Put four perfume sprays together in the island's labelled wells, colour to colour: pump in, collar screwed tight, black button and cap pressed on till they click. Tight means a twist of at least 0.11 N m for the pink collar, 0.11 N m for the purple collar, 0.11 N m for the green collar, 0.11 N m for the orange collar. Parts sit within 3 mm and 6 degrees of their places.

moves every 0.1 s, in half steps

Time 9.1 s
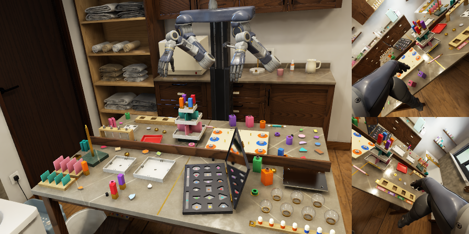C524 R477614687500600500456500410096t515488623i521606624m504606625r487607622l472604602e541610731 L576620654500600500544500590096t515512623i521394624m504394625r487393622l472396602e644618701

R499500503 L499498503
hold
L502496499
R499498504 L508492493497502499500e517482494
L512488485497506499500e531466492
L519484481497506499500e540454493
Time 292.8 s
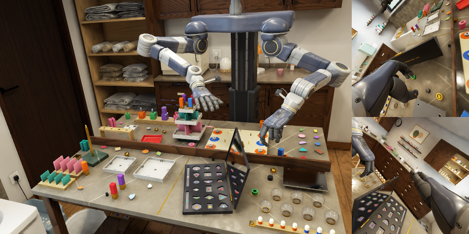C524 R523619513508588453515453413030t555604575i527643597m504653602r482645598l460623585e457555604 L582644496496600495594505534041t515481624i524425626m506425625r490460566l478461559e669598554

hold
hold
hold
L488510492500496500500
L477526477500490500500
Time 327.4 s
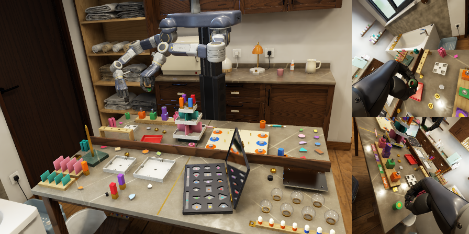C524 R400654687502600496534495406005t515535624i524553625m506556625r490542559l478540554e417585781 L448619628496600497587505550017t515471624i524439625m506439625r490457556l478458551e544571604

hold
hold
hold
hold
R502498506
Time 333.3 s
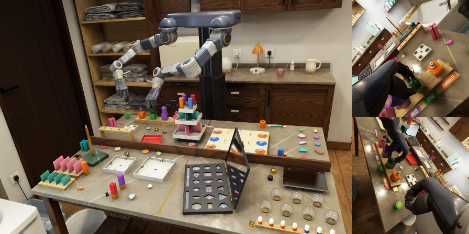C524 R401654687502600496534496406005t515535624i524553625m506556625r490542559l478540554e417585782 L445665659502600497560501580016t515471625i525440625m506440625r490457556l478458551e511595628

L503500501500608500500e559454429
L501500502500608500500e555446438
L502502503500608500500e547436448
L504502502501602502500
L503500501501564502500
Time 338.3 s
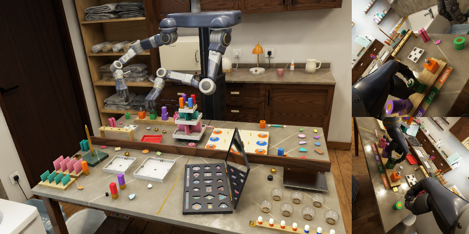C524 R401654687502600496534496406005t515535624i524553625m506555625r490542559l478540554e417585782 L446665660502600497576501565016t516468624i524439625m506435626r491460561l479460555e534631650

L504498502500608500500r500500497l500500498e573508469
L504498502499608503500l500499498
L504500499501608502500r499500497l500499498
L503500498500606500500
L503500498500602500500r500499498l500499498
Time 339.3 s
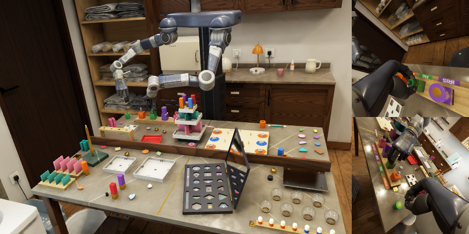C524 R401654687502600496534496406005t515535624i524553625m506555625r490542559l478540554e417585782 L446665660496600499540501408017t516469624i524439625m506435626r490458557l478458551e532614628

L502498499501608497500r499499499
L502498499499610498500
L500498500500608500500
L500498500499604498500
L501496502499582498500
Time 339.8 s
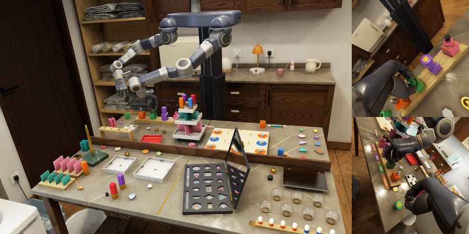C524 R401654687502600496534496406005t515535624i524553625m506555625r490542559l478540554e417585782 L446665659497600503444501417017t516469624i523439625m506435625r490458556l478458551e502598641

L502496503499542498500
L504496502
hold
Lt499486496i499506498r500499500
Lt499489497i500504499m500508497
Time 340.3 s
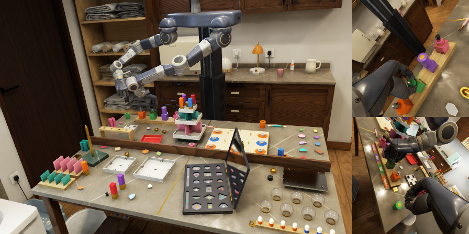C524 R401654687502600496534496406005t515535624i524553625m506555625r490542559l478540554e417585782 L446665659498600504430501429017t516469624i523439625m506435626r490457556l478458551e497594648

hold
L505496504
hold
L506496501
hold
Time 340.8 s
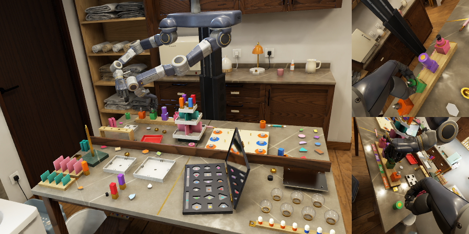C524 R401654687502600496534496406005t515535624i524553625m506555625r490542559l478540554e417585782 L446665660498600503430501429017t515469624i524439625m507435626r490457556l478458551e497594648

hold
Lt500491497i499503499m499507497
Lt500497499i500501500m500503499
Lt500501500i500499500m500499500
L504498499500492500500t500502500i500498500m500498500
L504500499500456500500t500503500i500497500m500496500e538518452
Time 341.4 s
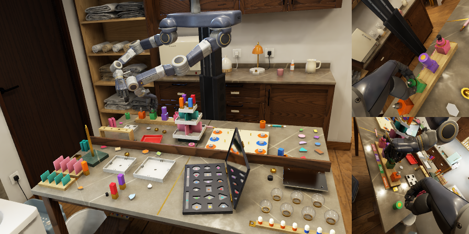C524 R401654687502600496534496406005t515535624i524553625m506555625r490542559l478540554e417585782 L446665660498600503431501427020t515471624i524438625m506434626r490457556l478458551e498595647

L506500501500418500500t500504500i500496500m500495500
L507498500501398502500t500505500i500493500r500500503l500500502
L506496501501392502500t500504500m500498500r500500504l500501503e611562432
L504498502500390500500r500501504l501503504
L505500504500390500500r500502506l501502505
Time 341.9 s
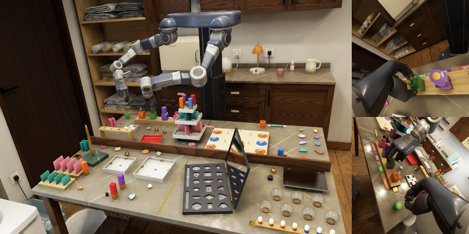C524 R401654687502600496534496406005t515535624i524553625m506555625r490542559l478540554e417585782 L446665659497600500515500401031t515476624i524430625m506429626r490457560l478460554e524609628

L503498505501392502500r500503504l500500503e598554493
L502496503503396501500r500502503l500500503
L502498503503398501500r500500502
L501498502501400502500r500500502l501501502
L499498503500400500500
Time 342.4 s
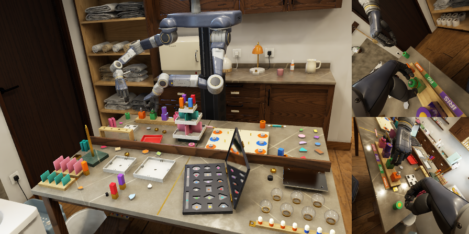C524 R401654687502600496534496406005t515535624i524553625m506555625r490542559l478540554e417585782 L446665660498600498586501449032t515476624i524430625m506429626r490460565l478461558e545623632

L501498502500400500500
L501500502500400500500
L502500499499396498500
L502502499499390498500e441506541
L503502498499388498500
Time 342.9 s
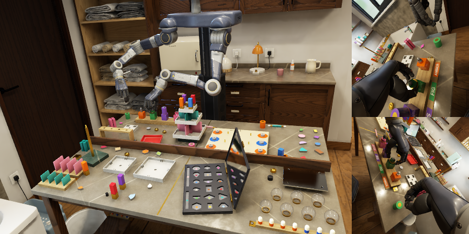C524 R401654687502600496534496406005t515535624i524553625m506555625r490542559l478540554e417585782 L446665660500600498591501541032t515476624i524430625m506429626r490460566l479461559e540632647

L502500496499390498500
L502500499499390498500
L503500501501390497500t500495500i500505500m500506499e401460543
L504498502501390497500
L504496502499412498500m500506500
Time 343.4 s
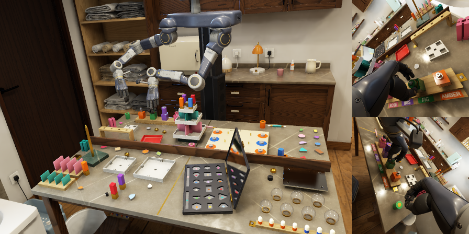C524 R401654687502600496534496406005t515535624i524553625m506555625r490542559l478540554e417585782 L445665659503600500500500600025t515473624i524433625m506433625r490460566l479461559e517624658

L504498502499454498500t500496500i499505500m500505500
Lt500496500i500505500m500505500
Lt500501500m500501500
L504498499500522500500t500499500i500501500m500501500
L503500501500566500500t501492498i499502499m500503498r500500499
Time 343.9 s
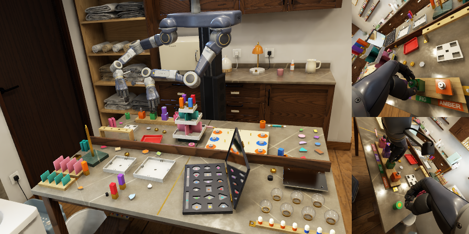C524 R401654687502600496534496406005t515535624i524553625m506555625r490542559l478540554e417585782 L446665660504600500486501599021t515473625i524438626m506436626r490460566l479461559e513622660

L501500502501598502500t501484496i499505498m500506497r500500497l500500498e573536450
L504500502501608502500t501481494i499507497m499508496l501500497
L506500501498608501500t501483495r500500497
L506498501498608501500i498507498m500509497r500500497l501499497e588522462
L504498502498610501500t500484495i498508498
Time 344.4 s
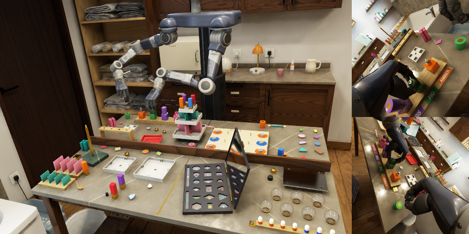C524 R401654687502600496534496406005t515535624i524553625m506555625r490542559l478540554e417585782 L446665660502600497567501574017t516469624i524438625m506437625r490460562l479461556e536631649

L503498501500610500500r500500497l500500498
L503500501501608502500r500499497l500500498e545486452
L503498501501606502500
L503500498500604500500
L505500497500600500500r500499498l500499498
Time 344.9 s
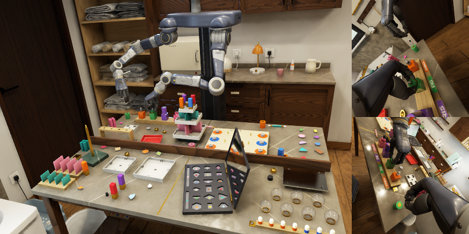C524 R401654687502600496534496406005t515535624i524553625m506555625r490542559l478540554e417585782 L446665660499600496598501482017t516469624i523438625m507437625r490459559l479460553e546626635

L504500495500600500500
L503500498502602499500
L502500499502604499500t499484495r499499499l500499499
L502498499502606499500
L502498499502608499500
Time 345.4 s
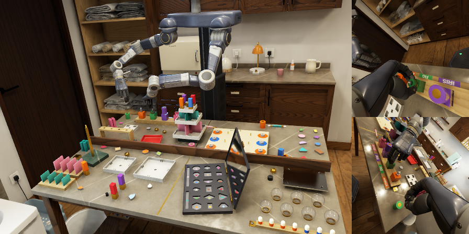C524 R401654687502600496534496406005t515535624i524553625m506555625r490542559l478540554e417585782 L446665660496600498542500409017t516469624i523438625m507437625r490458557l478459551e529612627

L502498499502610499500
L500498500500610500500
L500498500500608500500
L501498502500600500500
L502496503500564500500
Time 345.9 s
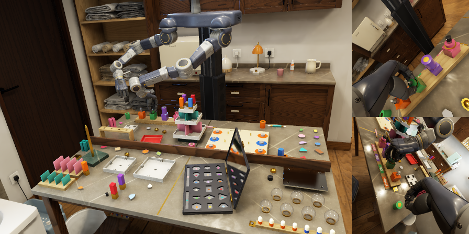C524 R401654687502600496534496406005t515535624i524553625m506555625r490542559l478540554e417585782 L446665660497600504438501421017t516469624i523438625m507437625r490458556l478459551e500596643

L504496502499526498500
hold
hold
hold
L504498502
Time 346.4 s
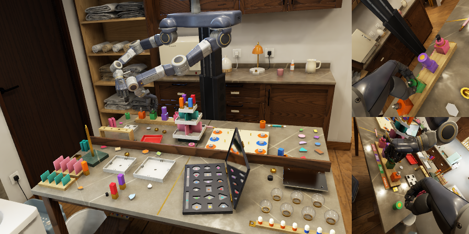C524 R401654687502600496534496406005t515535624i524553625m506555625r490542559l478540554e417585782 L446665659498600504430501429017t515469624i523439625m507437625r490458556l478459551e497594648

Lt500491498i500504499m500505499
Lt500499500i500501500m500501500
Lt500501500i500499500m500499500
Lt500502500i499497500m500497500
L506500501499480503500t500503500i500496500m500496500
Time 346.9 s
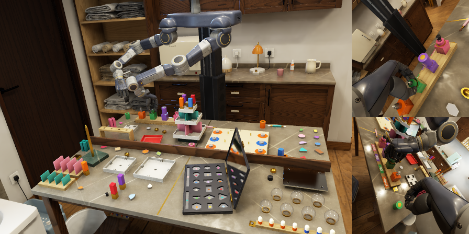C524 R401654687502600496534496406005t515535624i524553625m506555625r490542559l478540554e417585782 L446665660498600503431501428022t515472625i524436625m507435626r490458556l478459551e497594648

L506500501498440501500t500506500i500493500m500494500r500501502l500501501e556528428
L506500498500408500500t500505500r500500504l500501503
L507498500503394501500t500503500r500501503
L504496502503390501500r500501506l501501505e612560441
L504498502500390500500
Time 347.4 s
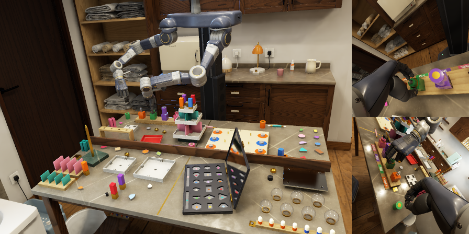C524 R401654687502600496534496406005t515535624i524553625m506555625r490542559l478540554e417585782 L446665659497600500513500401032t515477625i524430625m507430626r490459562l478460555e520607629

L502498503500392500500r500501505
L502498503501396502500r500500502l500500502e589548494
L502498503501400502500r500500502
L502498503503402501500l500500502
L502498503503404501500
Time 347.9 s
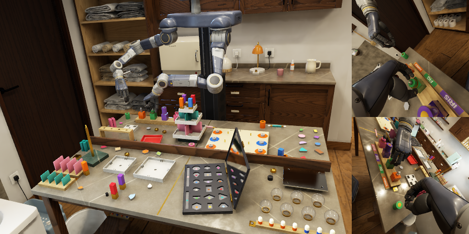C524 R401654687502600496534496406005t515535624i524553625m506555625r490542559l478540554e417585782 L446665660498600498584501446032t515477625i524430625m507430626r490460566l478461558e543620628

L501498502500404500500
L501498502500402500500
L500498500500398500500
L502500499499394498500
L502502499499390498500e437504543
